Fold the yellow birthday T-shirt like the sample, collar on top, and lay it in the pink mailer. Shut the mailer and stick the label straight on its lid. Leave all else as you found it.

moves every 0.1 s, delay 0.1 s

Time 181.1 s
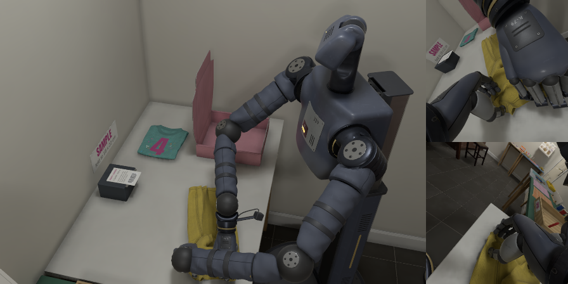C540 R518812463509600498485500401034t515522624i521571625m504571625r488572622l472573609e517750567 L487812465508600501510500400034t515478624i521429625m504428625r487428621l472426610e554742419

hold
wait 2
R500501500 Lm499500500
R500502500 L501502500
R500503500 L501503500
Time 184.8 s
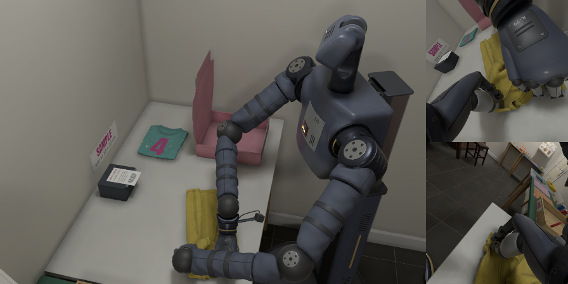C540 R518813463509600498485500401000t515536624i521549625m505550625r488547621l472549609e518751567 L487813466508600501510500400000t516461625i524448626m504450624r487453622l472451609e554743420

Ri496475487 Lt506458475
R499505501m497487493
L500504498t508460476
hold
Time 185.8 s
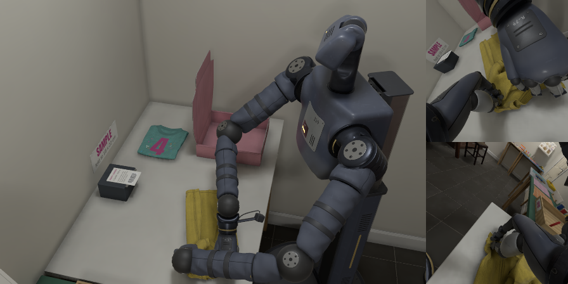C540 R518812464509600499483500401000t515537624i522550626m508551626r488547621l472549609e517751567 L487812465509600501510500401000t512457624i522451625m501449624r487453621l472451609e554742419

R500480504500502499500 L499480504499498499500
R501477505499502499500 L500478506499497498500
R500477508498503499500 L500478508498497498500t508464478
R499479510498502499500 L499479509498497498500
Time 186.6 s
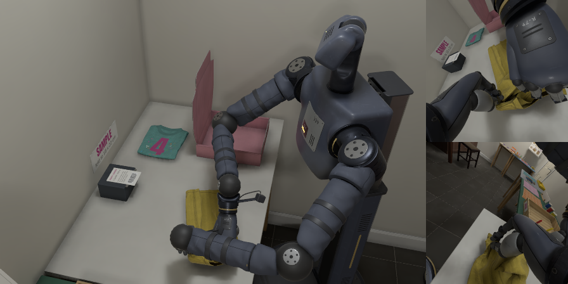C540 R518796470511599493477496403000t515537624i522550626m509551626r488547621l472549609e513748577 L487796471513599497518495402000t512453623i522452625m501447626r487453621l472451609e552736417

R500498502500500500500
R500499500
L500500500
hold
hold
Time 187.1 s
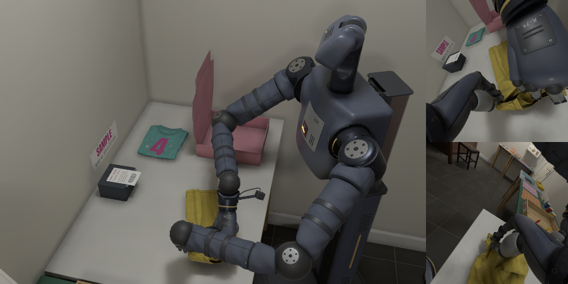C540 R518795470511599493477496403000t515537624i522550626m509551626r488547621l472549609e513747578 L487795472514599497518494402000t512453623i522452625m501447626r487453621l472451609e552736417

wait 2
R500497503499500500500 L500497502
R500493506498501500500 L500493505499499500500
R499486511498501500500 L499487511498498500500
R499480517497501500500 L499482517497498499500e492489501
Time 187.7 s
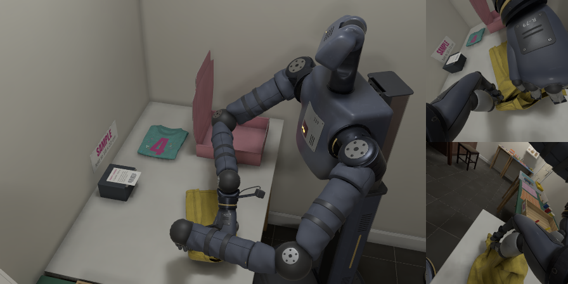C540 R518793472510599491476494403000t515537624i522550626m509552626r488547621l472549609e513747581 L487793473514599496519493402000t512453623i522452625m501447626r487453621l472451609e551735417

R498476523495502500500e496492529 L499478522497498499500
R498476528494502500500 L498477525497497499500
R498478532494502501500 L498480529496497498500
R499482534495503500500 L498485532496497498500
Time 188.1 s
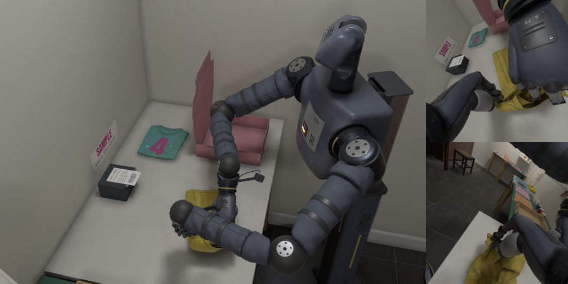C540 R517783482509598484474486404000t515537624i522550626m509552626r488547621l472549609e512744596 L486784483516598492523489403000t512453623i522452625m501447626r487453621l472451609e545730420

R498486536495503500500 L497488532496498498500m504514493
R498489537494502500500 L497490532496499498500
R498492537494502501500 L497492533497499498500
R498493538495502501500 L497495534497499499500
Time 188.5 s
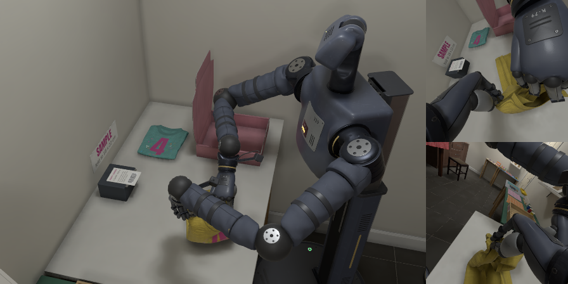C540 R516777498508596475470478407000t515537624i522550626m509552626r488547621l472549609e518742615 L485779497519597487525482405000t512453623i522452625m501447626r487453621l472451609e537728429

R498496538495502501500 L497497534496499499500
R498500538494501501500 L497500533496500499500
R498504534495501501500 L497502530496500499500e485495527
R498505529496501501500 L498504526497500499500e488496524
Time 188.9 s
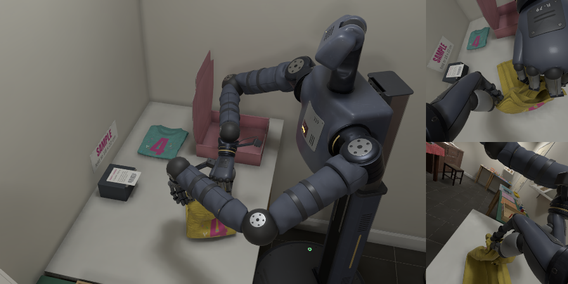C540 R515776514505594466468470410000t515537624i522550626m509552626r488547621l472549609e528737634 L484778512521596481525476406000t512453623i522452625m501447626r487453621l472451609e530726441

R499504520497500500500 L499504518498500499500
R499503511498500500500 L500503510
R499502504 L500501504
R500501501
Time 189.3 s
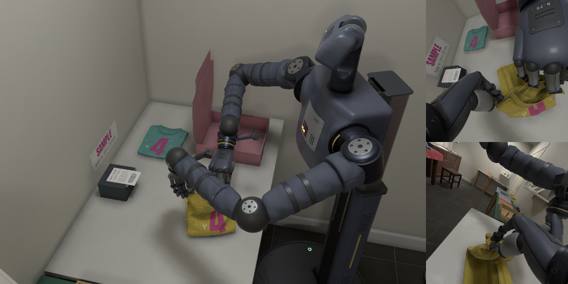C540 R514777522504593462468466412000t515537624i522550626m509552626r488547621l472549609e532734640 L483780519522595478525473407000t512453623i522452625m501447626r487453621l472451609e528726447

L500500500
hold
hold
hold
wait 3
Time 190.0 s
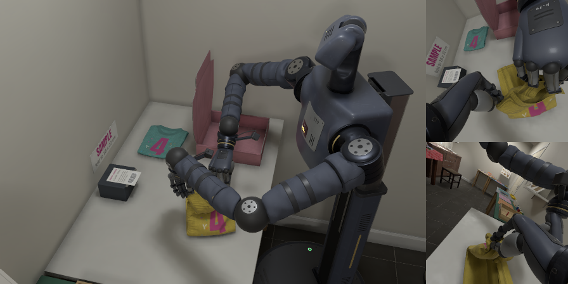C540 R514777522504593463468466412000t515537624i522550626m509552626r488547621l472549609e532734640 L483780519522595479525473407000t512453623i522452625m501447626r487453621l472451609e528726447

R500500499 L500500498 B500500499
R500500498 B500500497
R500500498 L500500498 B500500494
R501500498500499500500 L501500498 B500500492
R501500497 L501499496500499500500 B500500490
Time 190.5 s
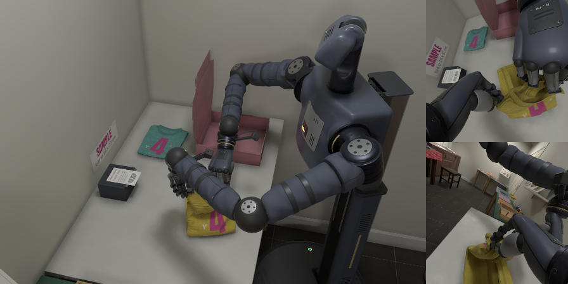C540 R514777522504593463467466412000t515537624i522550626m509552626r488547621l472549609e533734640 L483780519522595478524473407000t512453623i522452625m501447626r487453621l472451609e527726447

R500500496500498500500 L501499494500498500500 B500500488
R500499494 L500500491500498500500 B500500487
R501499492500498500500 L501501490500498500500 B500500485
R501500491500497500500 L501500489500497500500 B500500484
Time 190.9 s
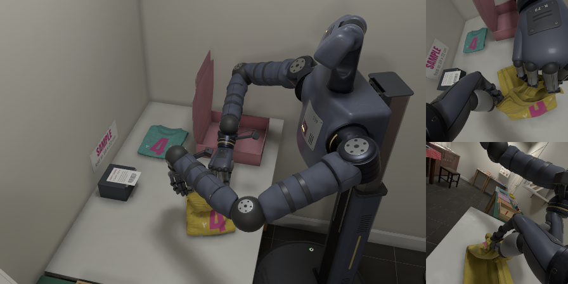C540 R514777523504593463466466412000t515537624i522550626m509552626r488547621l472549609e535735641 L483780521522595478523473406000t512453623i522452625m501447626r487453621l472451609e525726447

R501500491500497500500 L501500487499497500500 B500500482
R501500490500497500500e490499492 L501500486499497500500 B499500481
R501500488500497500500 L502500485500497500500 B499500480
R501499488500496500500 L502500483500496500500 B500500479
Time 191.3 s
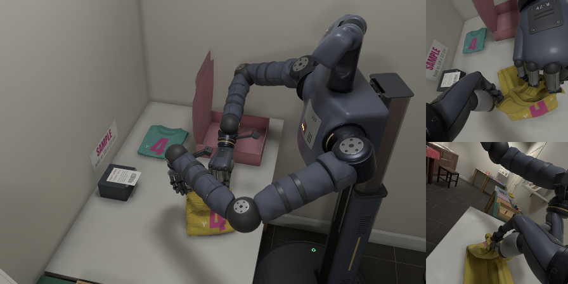C540 R514778524503593463465466413000t515537624i522550626m509552626r488547621l472549609e537735641 L483780522521595477522473406000t512453623i522452625m501447626r487453621l472451609e522727446

R501500487500496500500 L502500482500496500500 B500500478
R500500487500496501500 L501500482500496499500 B500500477
R501500486500496500500 L501500481500496499500 B500500477
R501500485500496500500 L501499481500496500500e507496481 B500500476
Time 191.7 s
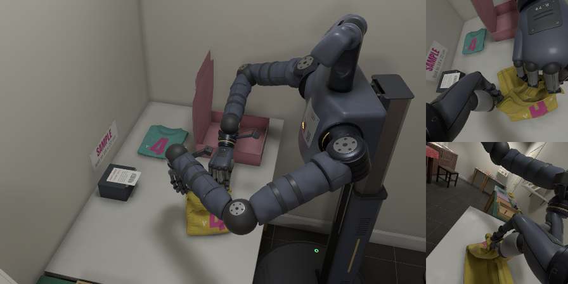C540 R514777525503593463464466413000t515537624i522550626m509552626r488547621l472549609e540736642 L483780523522595477521473406000t512453623i522452625m501447626r487453621l472451609e519727445

R502500484500495500500 L502499480500495500500 B499500476
R502499484500495500500 L502499479500495500500 B499500476
R501499485500495500500 L502500479500496500500 B500500476
R501500485500495500500 L502500479500496500500 B500500476
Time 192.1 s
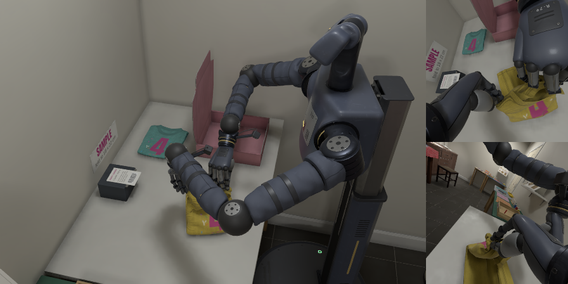C540 R514777525503593463464466413000t515537624i522550626m509552626r488547621l472549609e543737641 L483780523521595478521473406000t512453623i522452625m501447626r487453621l472451609e516726444

R500500485500496500500 L501501480500495500500 B500500477
R501500484500496500500 L501500479500495500500 B500500478
R502500484500495500500 L502499479500496500500 B500500479
R502499485500495500500 L502500480499496500500 B500500480
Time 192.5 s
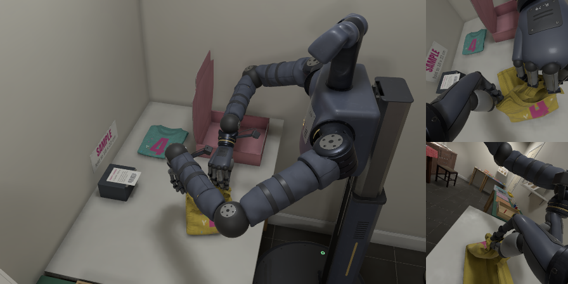C540 R514778525503593463464466413000t515537624i522550626m509552626r488547621l472549609e545737640 L483780523521595478521473406000t512453623i522452625m501447626r487453621l472451609e514726442

R501499486500496501500 L501500481499496500500 B500500480
R501500487500496500500 L501500483500496499500 B499500481
R501500488500496500500 L502500484500496499500 B499500483
R501500488500496500500 L502500484500496500500 B500500484
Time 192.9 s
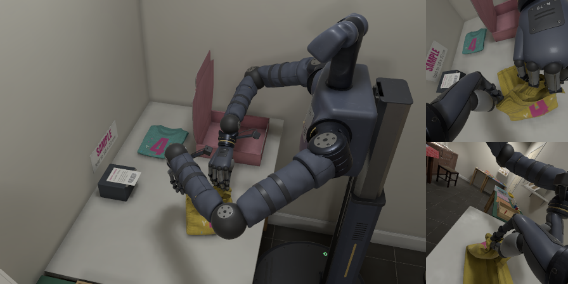C540 R514777525503593463465466413000t515537624i522550626m509552626r488547621l472549609e547737638 L483780523522595477522473406000t512453623i522452625m501447626r487453621l472451609e512725440

R501500489500497500500 L501500484500497500500 B500500486
R500500490499497500500 L501500486500497500500 B500500488
R500500490500497500500 L501500488500497500500 B500500490
R501499492500498500500 L501500489500497500500 B500500492
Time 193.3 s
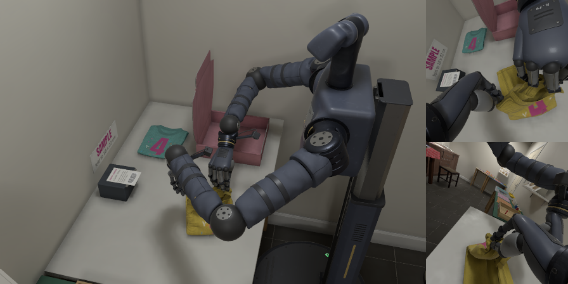C540 R514778524504593463466466412000t515537624i522550626m509552626r488547621l472549609e548738637 L483780521522595478523473406000t512453623i522452625m501447626r487453621l472451609e512725438

R501499493500498500500 L501500491500498500500e504495491 B500500494
R501500494 L501499492 B500500495
R500500496500499500500 L500499494500499500500
R500500497500499500500 L500500496
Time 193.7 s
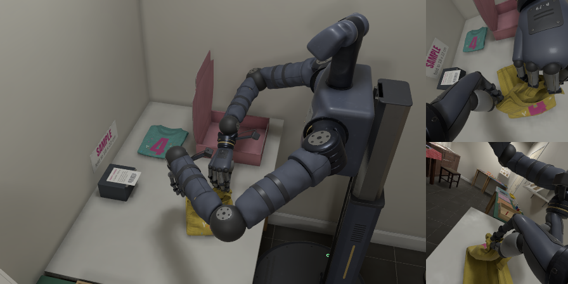C540 R514777523504593463467466412000t515537624i522550626m509552626r488547621l472549609e548738636 L483780520522595478523473407000t512453623i522452625m501447626r487453621l472451609e512723437

R501500497 L501500496500499500500
R501500498
R500500499500499500500 L500500498
hold
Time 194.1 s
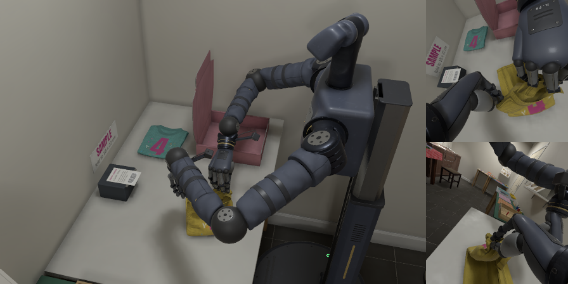C540 R514777521504593463467466412000t515537624i522550626m509552626r488547621l472549609e547738635 L483780518522595478525473407000t512453623i522452625m501447626r487453621l472451609e513723436

R500500500
hold
hold
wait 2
R500501503 L500501503
